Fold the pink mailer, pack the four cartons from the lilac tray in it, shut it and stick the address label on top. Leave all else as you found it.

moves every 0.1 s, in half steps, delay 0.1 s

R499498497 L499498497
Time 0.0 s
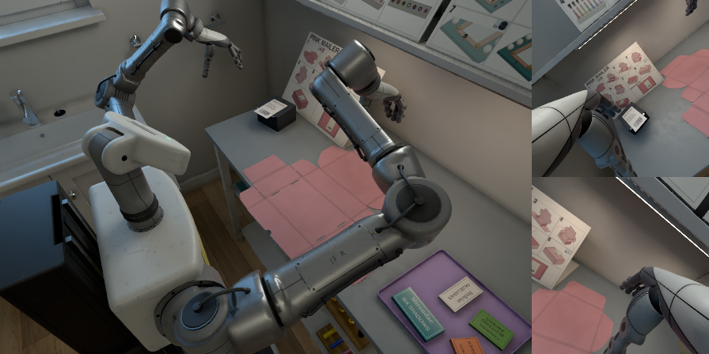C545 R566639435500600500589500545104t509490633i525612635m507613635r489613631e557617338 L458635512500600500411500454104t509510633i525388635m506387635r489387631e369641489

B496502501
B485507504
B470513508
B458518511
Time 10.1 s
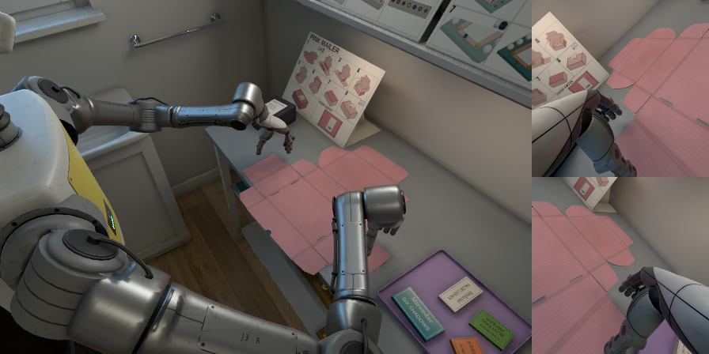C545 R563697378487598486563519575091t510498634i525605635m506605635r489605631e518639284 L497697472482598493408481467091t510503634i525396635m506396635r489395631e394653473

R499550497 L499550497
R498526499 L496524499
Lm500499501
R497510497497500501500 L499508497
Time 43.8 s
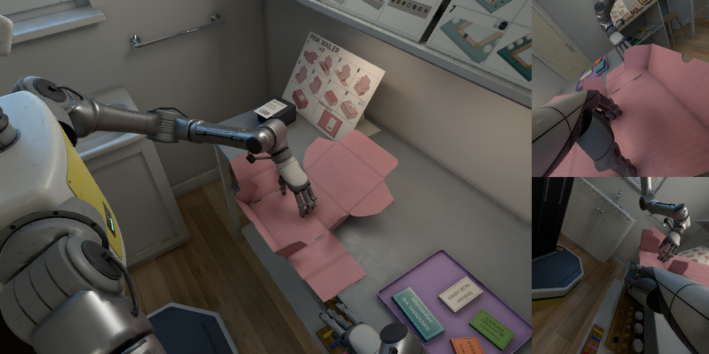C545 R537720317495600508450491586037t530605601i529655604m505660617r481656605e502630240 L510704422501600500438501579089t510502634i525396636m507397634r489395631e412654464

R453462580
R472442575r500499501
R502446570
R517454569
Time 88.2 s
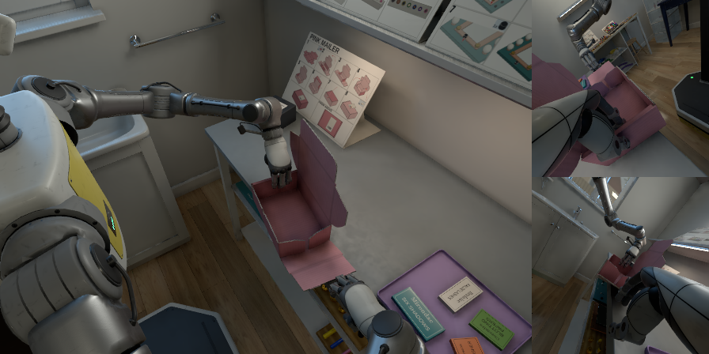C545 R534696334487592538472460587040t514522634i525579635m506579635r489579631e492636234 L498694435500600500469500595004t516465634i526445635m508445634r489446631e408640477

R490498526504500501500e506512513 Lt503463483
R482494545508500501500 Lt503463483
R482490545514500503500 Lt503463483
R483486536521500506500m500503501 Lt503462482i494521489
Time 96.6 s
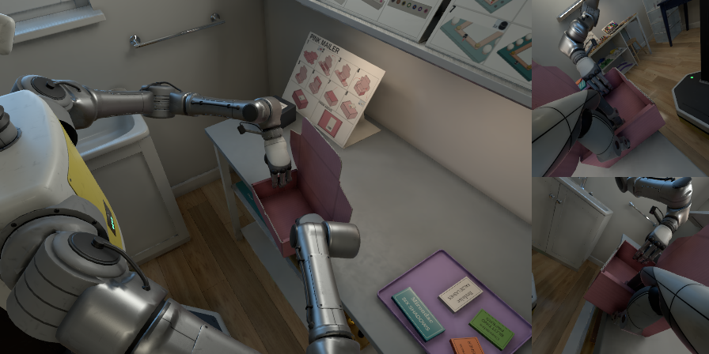C545 R517703382498600507466492594006t517541633i525563634m507565634r489565630e515639271 L498695435500600500469500595004t516465633i525445635m506446634r489447631e408640477

Rt497503499m499500500 Lt493463483
Rt499501500i500499500m499500500r501500500 Lt493463483
Rt500500499i500500499 Lt493463483r501506497
Rt500499500i500501500m500501500r501501500 Lt493463483
Rm501502500 Lt493463483
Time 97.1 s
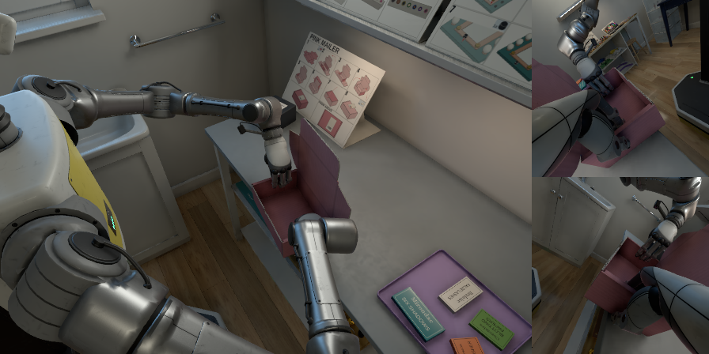C545 R517704382498600506466494594008t517540633i525564634m506565634r489565630e515639271 L498694435500600500469500595004t516465633i525445635m506446634r489447631e408640477

Rt500499500i500502500r500502500 Lt493463483r500505497
Rt500497500i500503500m500504500r500504500 Lt493463483
Rt499492500i500505500m500505500r500505500 Lt493463483
Rt499492501i500505501m499504501r499504501 Lt493463483m500509495
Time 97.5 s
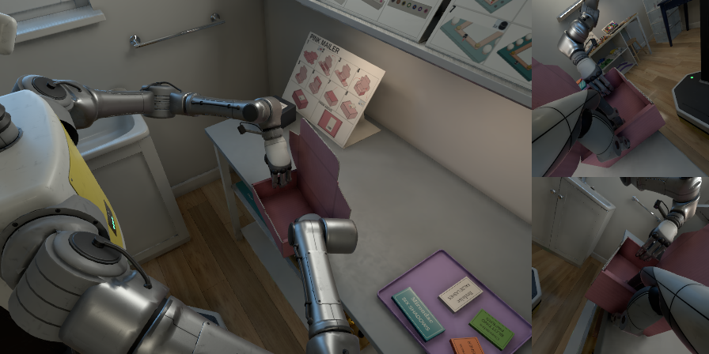C545 R517704382498600506466494594013t517538633i525567635m507568634r490569630e515639271 L498694435500600500469500595004t516465633i525445635m506446634r489447631e408640477

Rt499494501 Lt493463483
R498490499498500499500 Lt493463483
R498460499496500499500t500498500i500501500 Lt493463483m500508495
R497428501496500499500t500499500 Lt493463483
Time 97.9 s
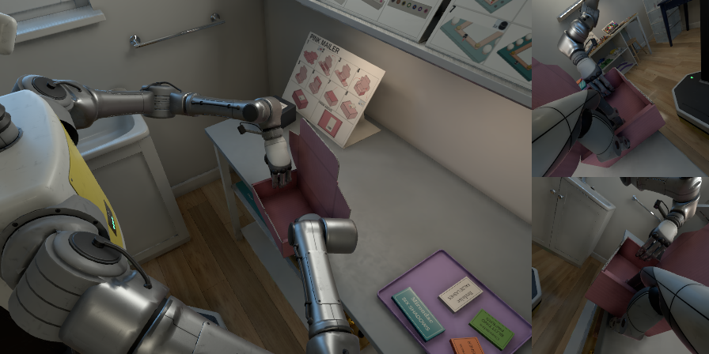C545 R517703382498600505466495594024t515531634i525571635m506571635r489572631e516638271 L498695435500600500469500595004t516465633i525445635m506446634r489447631e408640477

R497412501494500498500 Lt493463483
R497416507494500498500r500501500 Lt493463483m499508496r500505498
R499440530 Lt493463483
R499466545497500501500 Lt493463483
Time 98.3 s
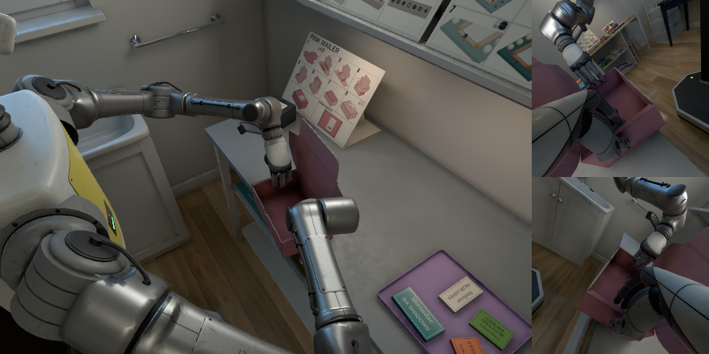C545 R517686383500600502466499594025t515530634i525571635m506571635r489572631e520630274 L498694435500600500469500595004t516465633i525445635m507445634r489446631e408640477

R499486534497500501500 Lt493463483
Lt493463483
Lt493463483i495520490
R497498497 Lt493463483
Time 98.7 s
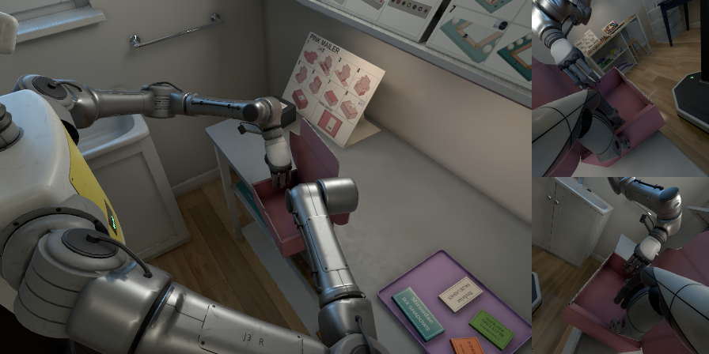C545 R517683389500600500466500594025t515530634i525571635m506571635r489573631e522630278 L498695435500600499469500595004t516465633i525445635m507445634r490446631e408640477

Lt493463483
Lt493463483i495519491
R497504501 Lt493463483
R497512501 Lt493463483
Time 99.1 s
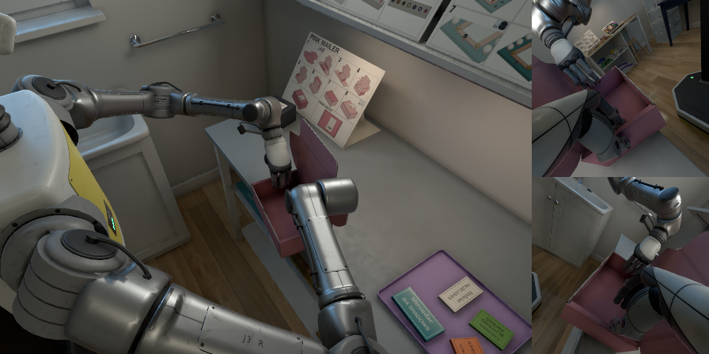C545 R517683389500600500466500594025t515530634i525571635m506571635r489573631e522630278 L498695435500600500469500595004t516465633i524445635m507445634r490446631e408640477

R497516501 Lt493464483i496521489r500506497
R498518499 Lt493464483
R498522499 Lt493464483
R498530499 Lt493463483i496520490
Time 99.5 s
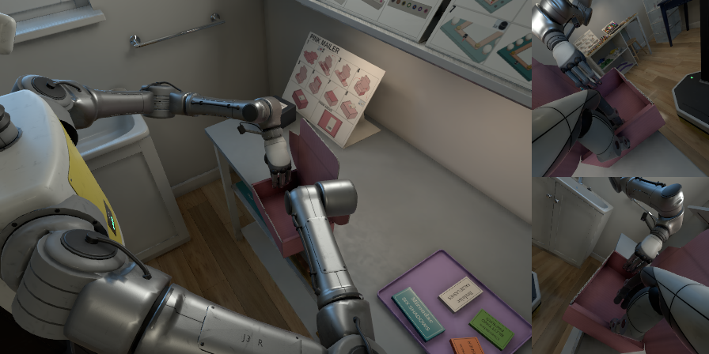C545 R517685389500600500466500594025t515530634i525571635m506571635r489573631e521631279 L498694435500600500469500595004t516465633i525445635m507446634r490447631e408640477

R498532499 Lt493463483i495519490
Rt500499501 Lt493463483
Lt493464483i496520490
R499530497t500499502 Lt493463483i494518491
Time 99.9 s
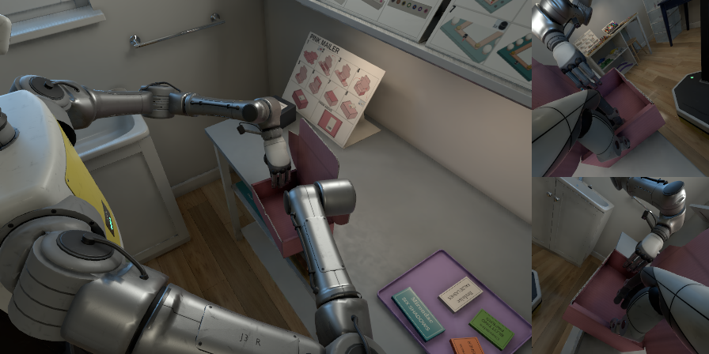C545 R517686389501600499466501594025t515530633i525571635m506571635r489573631e521631280 L498695435500600500469500595004t516465633i526445635m507446634r490447631e408640477

Lt493463483
Lt493464483i495519491
Lt493463483i493517492
R499502497 Lt493463483
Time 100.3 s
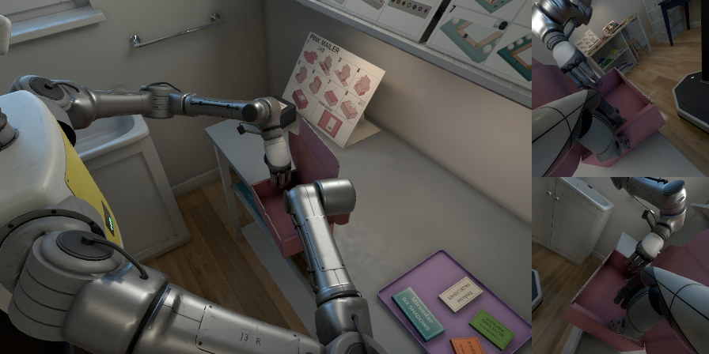C545 R517685389501600499466502594025t515531634i525571635m506571635r489573631e522631280 L498694435500600500469500595004t516465633i526445635m507445634r490447631e408640477

R498458499t499497502i500501500m500502501r500501500 Lt493464483i494518491
R492420503508510501500t499495501i500503500r500502500 Lt493463483i493516492
R484404509510524502500t500498500m500502500 Lt493463483i493514493
R478416511510534502500t500500499 L490496498501496498500t493464483i495519490
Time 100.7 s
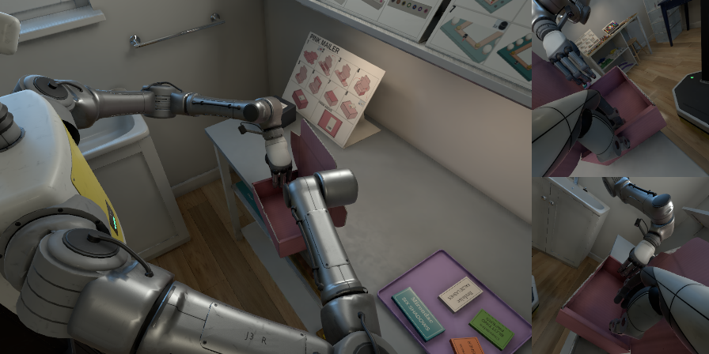C545 R516673390500600502474498596031t515527635i525574635m506573636r489574631e523627278 L498695435500600500469500595004t516464633i521444635m507445634r490447631e408640477

R479428515510538502500 L488498497501492498500t493464483i498524487r499504498
R483436517513538501500 L486500497500490500500t493464483i494519491m498509495r499505497
R488440519513538499500 L486498497500488500500t493464483i495518491r500506497
R493442517512538498500 L484498496500488500500t493464483r500507497
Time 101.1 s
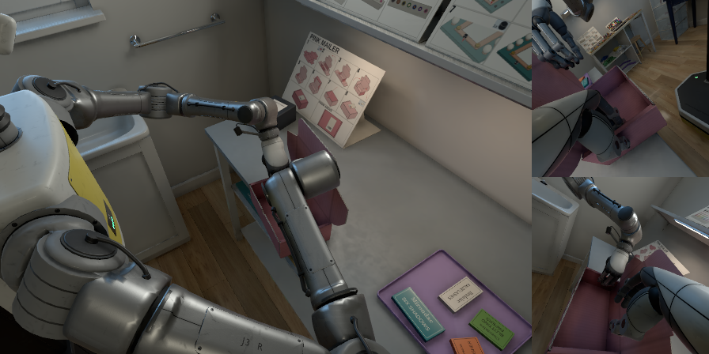C545 R513659394501599510501490599030t515528634i525574635m506573635r489575631e522630278 L496694435500600500462500593004t516465633i526446635m506445634r489445631e404641478

R496444516510538496500 L484498496500488500500t493464483i494517492
R497446514510538496500 L484498496500488500500t493463483m500510494
R498448514511538494500 L484500498500488500500t493463483
R500448515511536494500 L488500497500492500500t493463483i494516492r501508496
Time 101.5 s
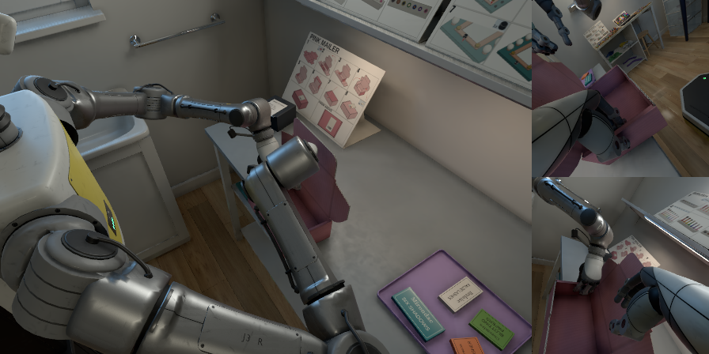C545 R513648397507598517528482594030t515528634i525574635m506573635r489575631e521633284 L493694434500600500454500589004t516465633i527446635m506445634r488445631e399642479

R500446517511536494500 Lt493463483
R500446515511538494500 Lt493463483
R498448514511538494500 Lt493463483r500507497
R498448516509538493500 L496498499t493463483
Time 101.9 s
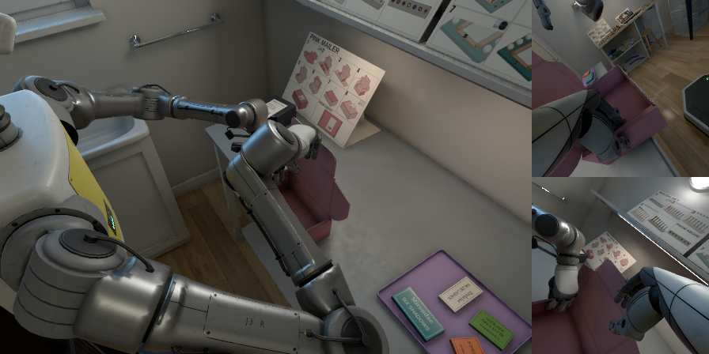C545 R514637401516596522551473582030t515528634i525574635m506573635r489575631e521635295 L492694434500600500453500588004t516465633i527446635m506445634r489446631e399642479

R500448517509538495500 Lt493463483
R510456523509538493500 Lt493463483
R524468531510536491500 Lt493463483
R541484542509536489500e499488562 Lt493463483i494517492
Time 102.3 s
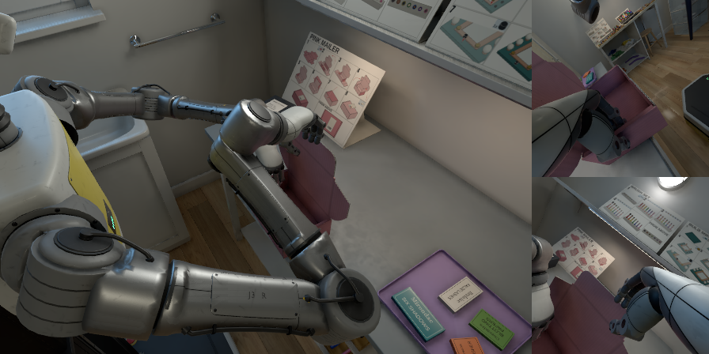C545 R517628406526594524569465563030t515528634i525574635m506573635r489575631e522634310 L492694434500600500453500588004t516465633i527446635m506445634r489446631e398642479

R557500551509536489500e497488557 Lt493463483m500509495
R548504541506528490500 Lt493463483i495518491
R525502519 Lt493464483i497523488
L499498497t493464483i497524487
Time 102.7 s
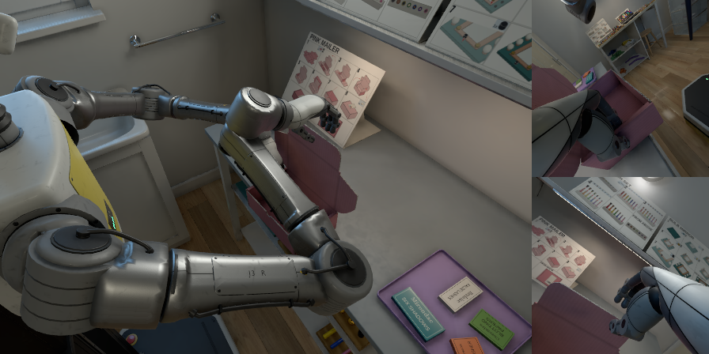C545 R527628414536591522578458547030t515528634i525574635m506573635r489575631e521632319 L492695434500600500453500588004t516465633i523444636m506445634r489447631e398642479

R498500495501500498500 Lt493464483i496523488
Lt493464483i495520489
Lt493463483i495519491
Lt493463483i495518491
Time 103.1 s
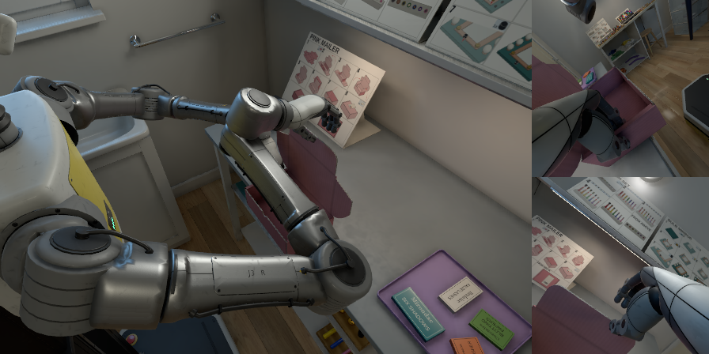C545 R527628414536590522577457547030t515528634i525574635m506573635r489575631e521632319 L492694434500600500453500588004t516465633i526446635m506446634r489446631e398642479

Lt493463483
R500498496 L500498496t493463483i495520490
Lt493463483i496521489
Lt493463483
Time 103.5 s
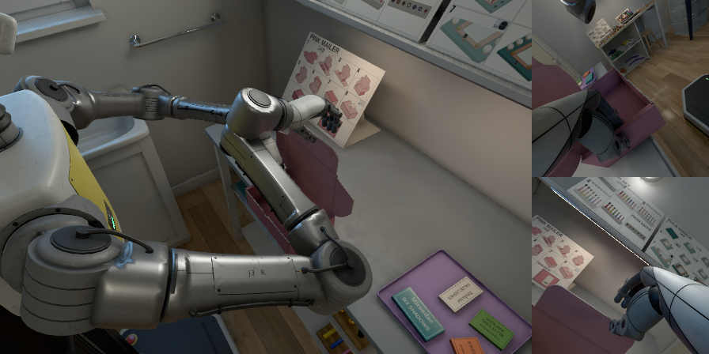C545 R527628414536590522577457547030t515528634i525574635m506573635r489575631e521632319 L492695434500600500453500588004t516465633i525445635m506446634r489447631e399642479

Lt493463483i495519490
Lt493463483
R497502497 Lt493463483
R496522494 Lt493463483
R494542493 Lt493463483
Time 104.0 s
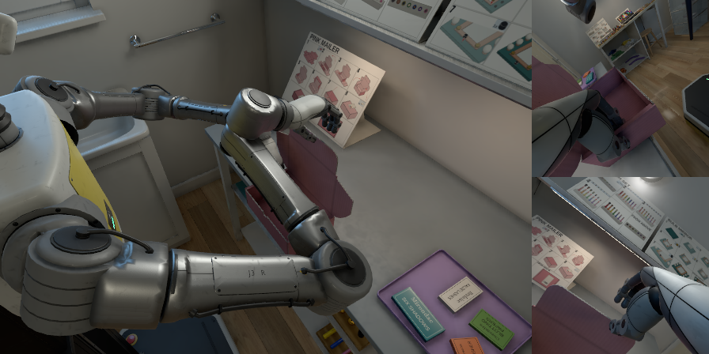C545 R527629414537590522577457547030t515528634i525574635m506573635r489575631e521634318 L492695434500600500453500588004t516465633i525445635m506446634r489447631e399642479

R496550494 Lt493463483
R497546497 Lt493463483
R499526497 Lt493463483
Lt493463483
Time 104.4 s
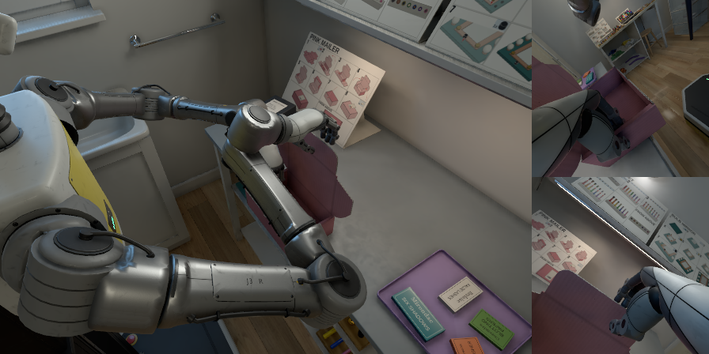C545 R526639413536591522577458547030t515528634i525574635m506573635r489575631e518639315 L492695434500600500453500588004t516465633i525445635m506446634r489447631e398642479

Lt493463483
Rt501503500i500498500m500499500r500498500 Lt493463483
Rt501506500i500495500m500496500r500495500 Lt493463483
Rr500495500 Lt493463483
Rt501505500i500495500m500496500r500495500 Lt493463483
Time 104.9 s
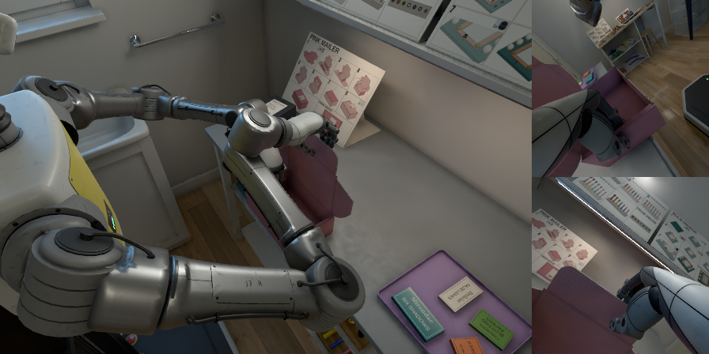C545 R526639413536590522577457547022t516533634i525570635m506570635r489570631e518639315 L492695434500600500453500588004t516465633i525445635m506446634r489447631e399642479

Rt501505500i500495500m500496500r500495500 Lt493463483
Rt501505500i500495500m500496500r500495500 Lt493463483
Rt501505500i500495500m500496500r500495500 Lt493463483
Rt501505500i500495500m500495500r500495500 Lt493463483
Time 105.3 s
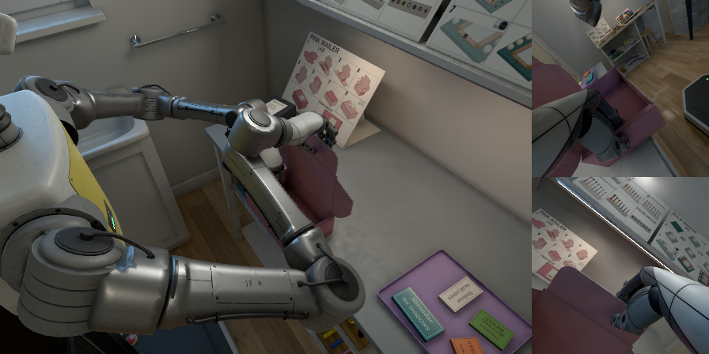C545 R526639413536590522577457547011t516538634i525564635m506566635r489565631e518639315 L492695434500600500453500588004t516465633i525445635m506446634r489447631e399642479

Rt501504500i500495500r500495500 Lt493463483
Rt501504500i500495500m500495500r500495500 Lt493463483
Rt501505500i500495500m500495500r500499500 Lt493463483
Rt500500499i499494500m500495500 Lt493463483
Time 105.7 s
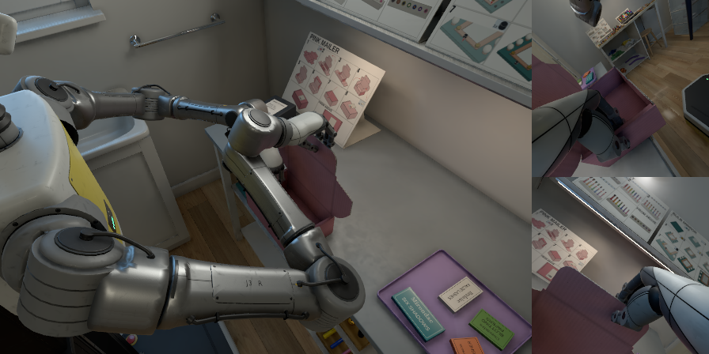C545 R526639413536590522577457547003t517541635i526560636m506560635r489561632e518639315 L492695434500600500453500588004t516465633i525445635m506446634r489447631e398642479

R499500497t500500499i499499499m500495500 Lt493463483
Rt501512496i498493497m500498499r500498499 Lt493463483
Rt504529489i497486494m500496497r500496498 Lt493463483
Rt505540480i496480490m500492494r500494498 Lt493463483
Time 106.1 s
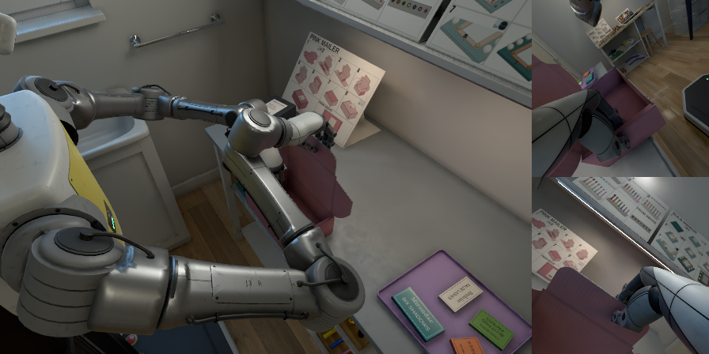C545 R526639413536591522577458547000t517543634i525558636m506559636r489560631e518639315 L492695434500600500453500588004t516465633i525445635m506446634r489447631e399642479

Rt505540479i496478489m499489494 Lt493463483
Rt505538479i495477488m499489494r500494498 Lt493463483
Rt505538479 Lt493463483
Rt505538479r500493497 Lt493463483
Rt505538479i495478489 Lt493463483
Rt504538479 Lt493463483
R497498497501500496500t504538479 Lt493463483
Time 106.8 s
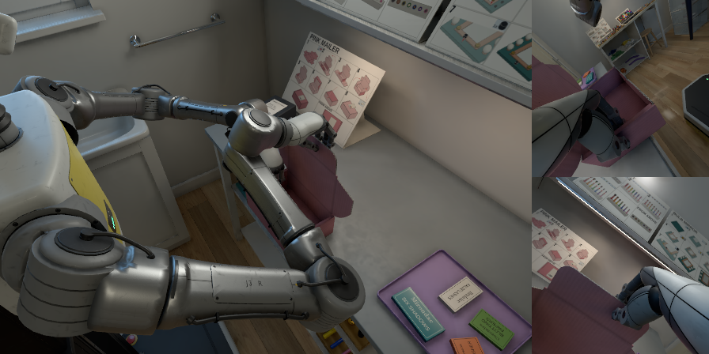C545 R526639413536591522577458547000t518544634i526557636m507558635r488560631e518639315 L492694434500600500453500588004t516465633i525445635m506446634r489447631e399642479

R490500494508500486500t504538479m499489494e499504487 Lt493463483
R481504488516500476500t504538479e494514476 Lt493463483
R476506484518500473500t504538479 Lt493463483
R476510484518500471500t504538479 Lt493463483
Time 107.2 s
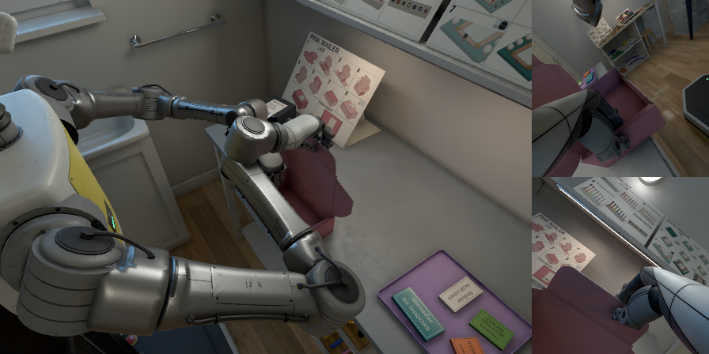C545 R524639412546584528572446544000t518544634i526558636m506558635r488560631e517642311 L492695434500600500453500588004t516465633i525445635m506446634r489447631e398642479

R482514486518500471500t504538480 Lt493463483
R485518490518500471500t504537480 Lt493463483
R489522491518502471500t504537480e490520477 Lt493463483
R489528491518502471500t504537480 Lt493463483
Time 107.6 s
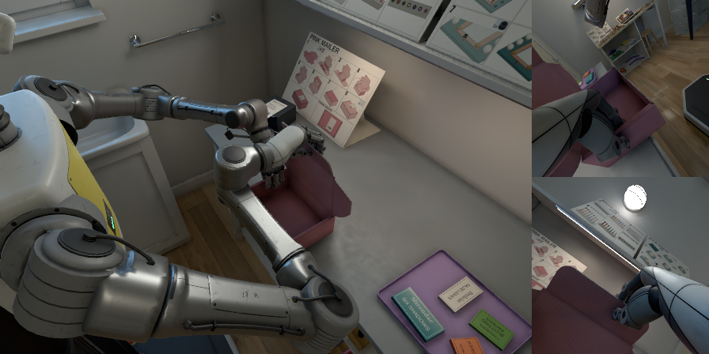C545 R521640410562569538559428536000t518545634i526558636m506559635r488560631e515646307 L492694434500600500453500588004t516465633i525445635m506446634r489447631e399642479

R490542492518500471500t504537480 Lt493463483
R492552493515500474500t502527488i496484493m500491496r501495498 Lt493463483
R496542494509500484500t500507497i499495498m500497499r500499500 Lt493463483
R499524497t500499500i500501500m500501500r500502501 Lt493463483
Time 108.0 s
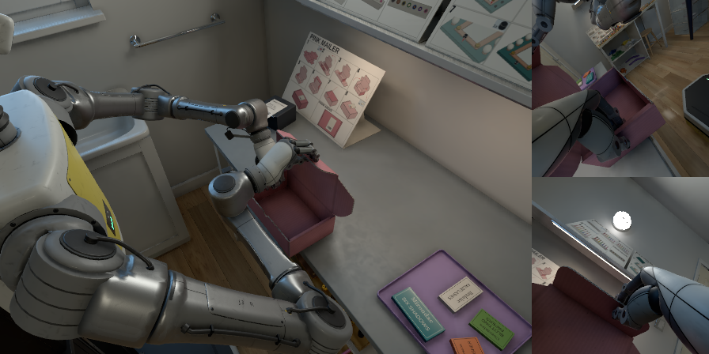C545 R519646409574550545543413526000t518545634i526558636m506559635r489559631e511651302 L492694434500600500453500588004t516465633i525445635m506446634r489447631e399642479

R501516498 Lt493463483m499508496
R501518498 Lt493463483
R499522497t500499500m500499500r500501500e499502497 Lt493463483m500508495
R499524497t500497500i499500499m500501500r500503500 Lt493463483m500509495
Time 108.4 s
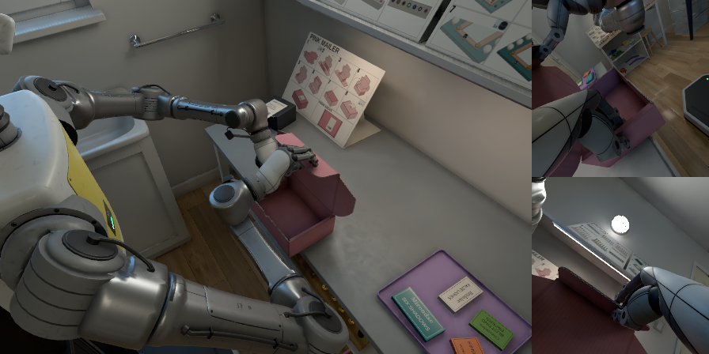C545 R518649409574549545542413526002t517544634i526561636m506561635r488561632e511652302 L492694434500600500453500588004t516465633i525445635m505446634r489447631e399642479

R501526498t499493500i499504499m500505500r500506499 Lt493463483
R503530499t499496500i499500499m500502500r500502500 Lt493463483m499508496
R503532499t499495500i499502498m500504499r500504500 Lt493463483
R504532500m500502499 Lt493463483
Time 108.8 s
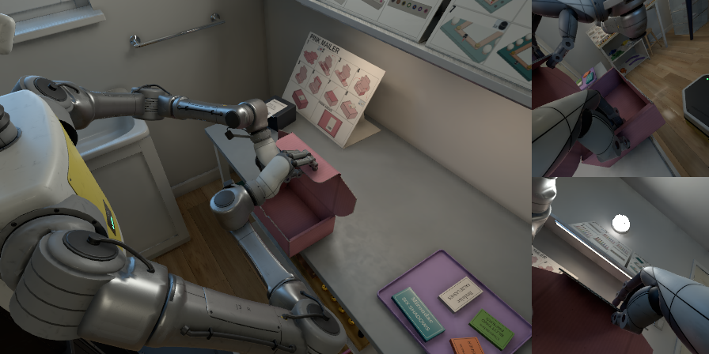C545 R518654409575549545542413526013t516538634i526566636m506567636r488565632e509654301 L492694434500600500453500588004t516465633i525445635m506446634r489447631e399642479

R507532503t499494500i498504498m500505499r500506500 Lt493463483
R513532505t499496500i498502499m500502499r500503500e499500502 Lt493463483
R516532509t499494500i498503499m500503499r500505500 Lt493463483
R516528509t499493500i499506500m500504499r500507500 Lt493463483
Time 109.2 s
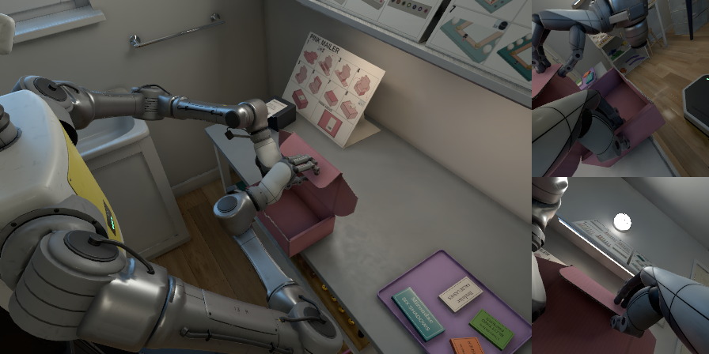C545 R520660410575549545541413525025t516532634i524572635m506575635r488570632e509654301 L492694434500600500453500588004t516465633i525445635m506446634r489447631e399642479

R511518504t499491500i500509500m500508499r500510500 Lt493463483
R500504496t499493500i500508500m500507499 Lt493463483
R471482480i500505500r500503500 Lt493463483
R443464464i500502500e495506491 Lt493463483
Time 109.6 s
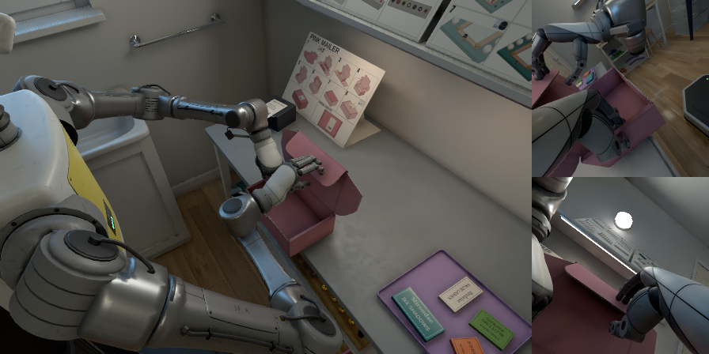C545 R521662410574549545542413526044t514523634i524583635m506585634r488580632e508655300 L492694434500600500453500588004t516465633i525445635m506446634r489447631e399642479

R431454457i501500500m500499500e493508495 Lt493463483
R437452453499500502500t499495500i501503500m500501501r501504500e492508493 L502498501t493463483
R465458443494500509500t499492500i501505501m500504501r501509499e500500472 L516498509t493463483
R500466431490502515500t498489500i500507501m500507501r500512499e512484449 L530498516t493463483
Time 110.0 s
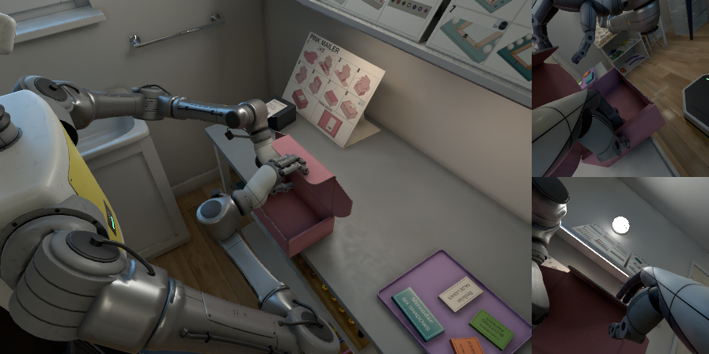C545 R508653401573551545543414527049t514520634i525585635m506585635r489582632e507657297 L492695434500600500453500588004t516465633i525445635m506445634r489447631e400642479

R543480425487502523500r500508500e525462422 L536498519t493463483
R574490424484500528500i500503500m500503500e531440401 L537496519t493463483
R586496425482500529500e533424392 L536498519t493463483
R583496428482500529500e527416396 L536498519t493463483
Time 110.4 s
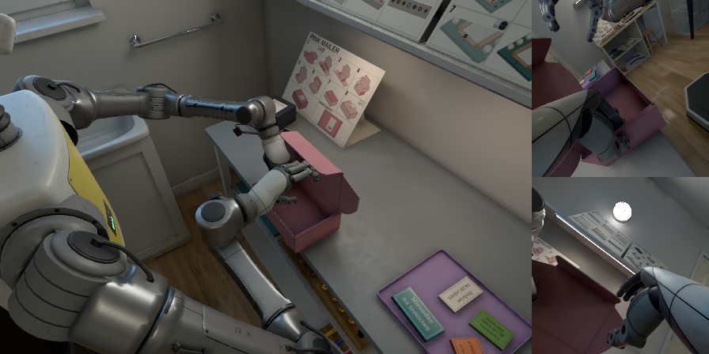C545 R518651386563567539557426535064t512511634i525591636m506591635r489592631e513645278 L500694439500600499453500589004t516465633i525445635m506445634r489446631e406641477

R568500437481502531500e521420416 L534498522t493463483
R551506449481502531500e516428438 L531496519t493463483
R533510461480500533500 L517498511t493463483
R523512470480500533500 Lt493463483
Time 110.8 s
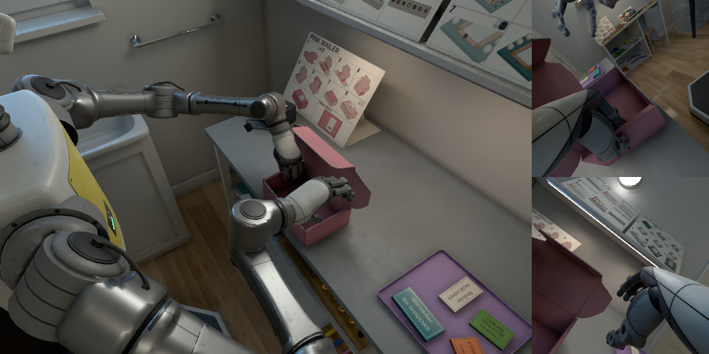C545 R531653373546585528572447544064t512511634i525591635m506591635r489592632e516630263 L507694442500600499454500589004t516465633i525445635m506445634r489446631e412639476

R515514474480500533500 Lt493463483
R514516476478500532500 Lt493463483
R516516476478500532500 Lt493463483
R515514478481502531500e515450495 Lt493463483
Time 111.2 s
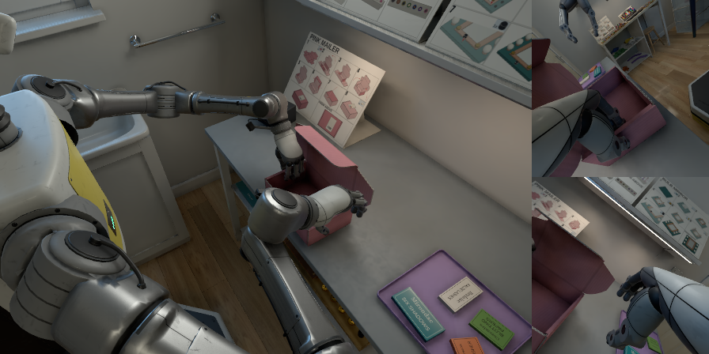C545 R534657367523596514582473550064t512511634i525591635m506591635r489592632e519620259 L507694443500600500453500588004t516465633i525445635m506445634r489446631e412639476

R508508486488502519500 Lt493463483
Lt493463483
R496498499500500500500 Lt493463483
Lt493463483
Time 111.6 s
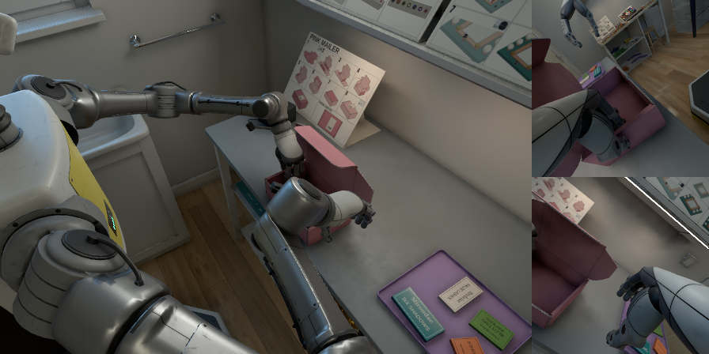C545 R535659364512599507585486551064t512511634i525591635m506591635r489592632e520615259 L508695443500600500453500588004t516465633i525445635m506445634r489446631e412639476

Lt493463483
Lt493463483
Lt493463483
R497498501 Lt493463483
L497498501t493463483
R497498501 Lt493463483
Lt493463483m499509495
Lt493463483
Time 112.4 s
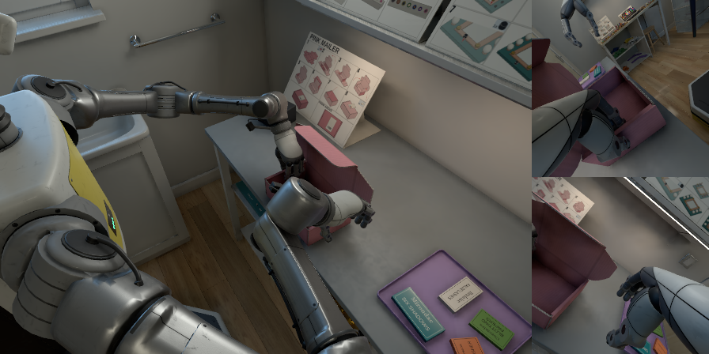C545 R535659365512599507585486551064t512511634i525591635m506591635r489592632e520616259 L507695443500600500453500588004t516465633i525445635m506445634r489446631e412639476

Lt495465485i495518491m500508495
R516512487499500502500t500502500i500499500m500499500r500499500 Lt495482494i498509496m500504498r500503498
R543532468499502504500t500507499i500496500m500498500 Lt500501500i499500500m501500500r500499500
R564548453499506504500t500502500i500499500m500499500 Li500499500m500499500
R570550449499506504500t500499500 Lm500499500r500499500
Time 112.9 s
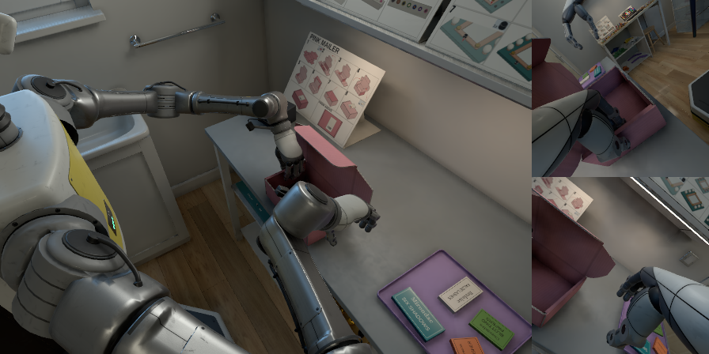C545 R541663361510599506585488550059t513515634i525589635m506590635r489591632e517615254 L507695443500600500453500588007t516467634i525445635m507445634r489445631e412639476

R568552448499506504500e484492470 Lt500499500i500499500m500499500r500499500
R568550450497506503500 Lt500500499i500498500m500498500r500498500
R567550451497504503500t500499500 L497470501t500503499i500494499m500494500r500494500
R568550450499504504500 L497426501t500503500i500489500m500491501r500491500
